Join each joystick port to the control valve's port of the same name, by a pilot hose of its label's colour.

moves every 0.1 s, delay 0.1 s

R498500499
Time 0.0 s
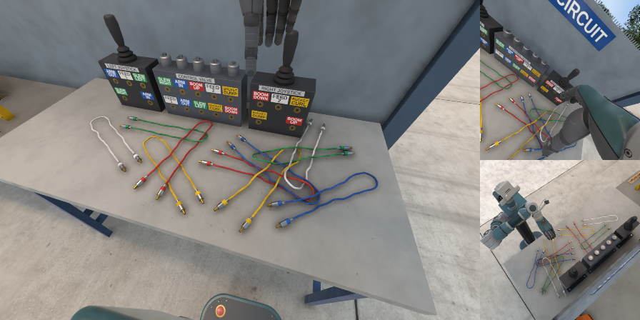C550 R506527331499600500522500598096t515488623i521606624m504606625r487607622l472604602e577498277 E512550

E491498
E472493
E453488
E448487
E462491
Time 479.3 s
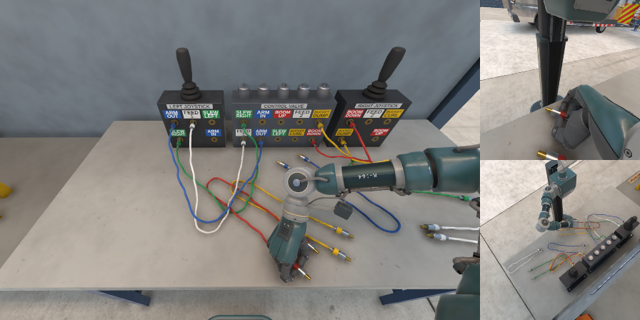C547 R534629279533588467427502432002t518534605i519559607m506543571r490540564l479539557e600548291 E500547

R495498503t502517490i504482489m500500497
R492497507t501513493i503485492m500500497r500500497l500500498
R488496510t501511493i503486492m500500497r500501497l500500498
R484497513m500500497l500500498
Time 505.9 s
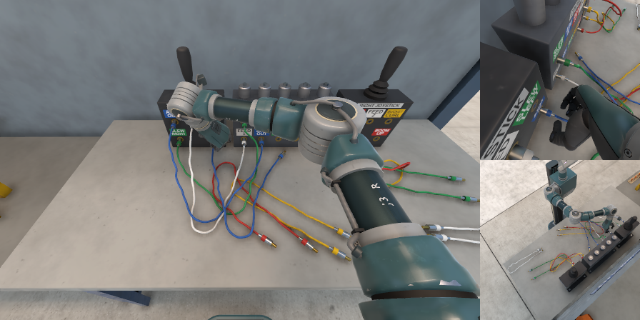C547 R476604374466585540593537500014t518526607i517567608m506543574r490540566l479539560e539552316 E500547

R528449482501504496500e523465495
R539458482501506493500e527459491
R550471483501508490500e527457488
R556488485501509487500e524458485
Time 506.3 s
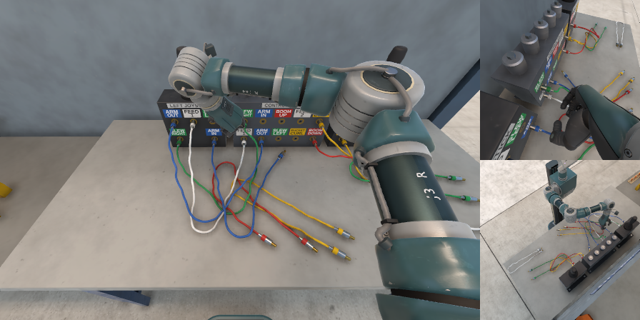C547 R489585368474586544595531495014t518526607i517567608m506543574r490540566l479539560e549537314 E500547

R558503488500510486500e518461484
R558516492500511487500e514475488
R555526495499510488500e515494494
R551535498499508489500
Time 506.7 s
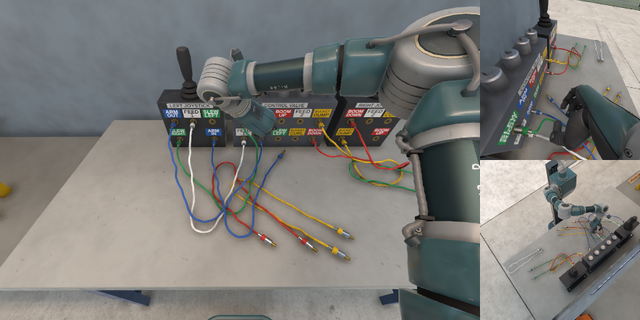C547 R514587364497588547597514482014t518526607i517567608m506543574r490540566l479539560e558522309 E500547

R546542500499507491500
R537545502500505494500
R527545503500503496500
R516537504e506528506
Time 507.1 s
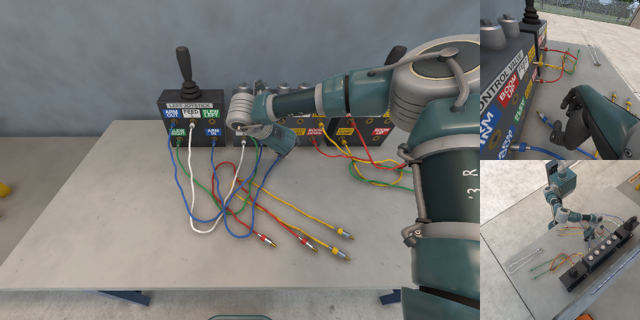C547 R533605364510588546596503473014t518526607i517567608m506543574r490540566l479539560e564528309 E500547

R507527503
R502515502
hold
hold
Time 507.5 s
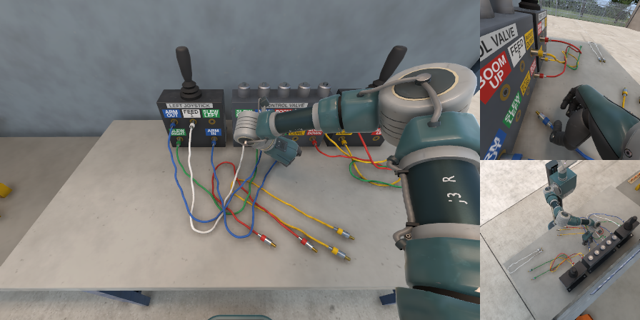C547 R536615366512588546596502473014t518526607i517567608m506543574r490540566l479539560e566537311 E500547

hold
hold
R502503506
R504508513
R503517517
